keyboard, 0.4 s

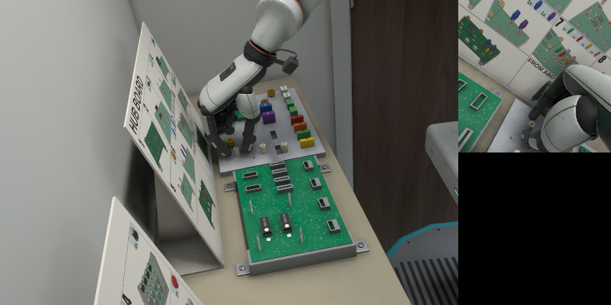R -77 538 793, 0 100 0, -100 0 -10, 6, tips 22 47 177, 22 86 178, 9 62 106, -14 57 94, -31 55 85. Camera 561, -10 57 82, 99 17 0

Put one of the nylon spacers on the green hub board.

> x6 thumb 0 10 0 index 1 -10 0
